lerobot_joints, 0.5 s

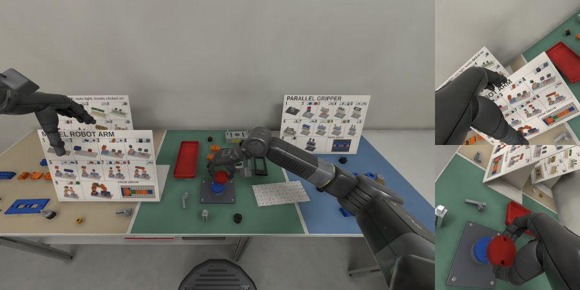R joints 55 31 -63 105 70 -67 -12, 416 -15 960, 0 0 -100, 27 96 0, 48, tips 16 15 124, 24 79 126, 7 77 125, -10 42 56, -22 42 51. L joints 82 84 -49 124 84 -89 39, 371 361 1210, 0 0 -100, -100 0 0, 96, tips 15 12 123, 21 -106 124, 4 -106 125, -13 -107 122, -28 -104 102. Torso joints 375. Base. Head 0 45. Camera 74 2 1469, 71 0 -71, 0 -100 0
{"right_j1.pos": 55.0, "right_j2.pos": 31.3, "right_j3.pos": -63.4, "right_j4.pos": 104.8, "right_j5.pos": 69.6, "right_j6.pos": -66.5, "right_j7.pos": -11.6, "right_grip.pos": 50, "right_thumb_x.pos": 15.6, "right_thumb_y.pos": 15.3, "right_thumb_z.pos": 124.4, "right_index_x.pos": 24.3, "right_index_y.pos": 78.8, "right_index_z.pos": 125.6, "right_middle_x.pos": 6.5, "right_middle_y.pos": 77.2, "right_middle_z.pos": 125.3, "right_ring_x.pos": -10.4, "right_ring_y.pos": 42.2, "right_ring_z.pos": 55.9, "right_little_x.pos": -21.9, "right_little_y.pos": 41.9, "right_little_z.pos": 51.2, "left_j1.pos": 81.8, "left_j2.pos": 83.8, "left_j3.pos": -49.1, "left_j4.pos": 124.0, "left_j5.pos": 83.9, "left_j6.pos": -89.0, "left_j7.pos": 38.5, "left_grip.pos": 100, "left_thumb_x.pos": 15.1, "left_thumb_y.pos": 12.0, "left_thumb_z.pos": 123.1, "left_index_x.pos": 21.1, "left_index_y.pos": -105.7, "left_index_z.pos": 124.2, "left_middle_x.pos": 4.0, "left_middle_y.pos": -106.2, "left_middle_z.pos": 125.3, "left_ring_x.pos": -12.5, "left_ring_y.pos": -106.9, "left_ring_z.pos": 121.5, "left_little_x.pos": -28.1, "left_little_y.pos": -104.4, "left_little_z.pos": 102.2, "t1.pos": 374.7, "forward.pos": 0.0, "left.pos": 0.0, "turn_left.pos": 0.0, "pan.pos": 0.0, "tilt.pos": 44.9}

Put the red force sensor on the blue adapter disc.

{"right_j1.pos": 54.0, "right_j2.pos": 28.7, "right_j3.pos": -64.9, "right_j4.pos": 103.8, "right_j5.pos": 66.9, "right_j6.pos": -65.6, "right_j7.pos": -10.6, "right_grip.pos": 34, "right_thumb_x.pos": 17.4, "right_thumb_y.pos": 43.9, "right_thumb_z.pos": 118.2, "right_index_x.pos": 22.6, "right_index_y.pos": 63.1, "right_index_z.pos": 123.2, "right_middle_x.pos": 6.0, "right_middle_y.pos": 62.5, "right_middle_z.pos": 121.7, "right_ring_x.pos": -10.6, "right_ring_y.pos": 42.4, "right_ring_z.pos": 55.6, "right_little_x.pos": -21.2, "right_little_y.pos": 41.0, "right_little_z.pos": 51.9, "left_j1.pos": 81.9, "left_j2.pos": 83.8, "left_j3.pos": -49.1, "left_j4.pos": 124.0, "left_j5.pos": 83.9, "left_j6.pos": -89.0, "left_j7.pos": 38.6, "left_grip.pos": 100, "left_thumb_x.pos": 15.1, "left_thumb_y.pos": 12.0, "left_thumb_z.pos": 123.1, "left_index_x.pos": 21.1, "left_index_y.pos": -105.7, "left_index_z.pos": 124.2, "left_middle_x.pos": 4.0, "left_middle_y.pos": -106.2, "left_middle_z.pos": 125.3, "left_ring_x.pos": -12.5, "left_ring_y.pos": -106.9, "left_ring_z.pos": 121.5, "left_little_x.pos": -28.1, "left_little_y.pos": -104.4, "left_little_z.pos": 102.2, "t1.pos": 374.7, "forward.pos": 0.0, "left.pos": 0.0, "turn_left.pos": 0.0, "pan.pos": 0.0, "tilt.pos": 44.9}
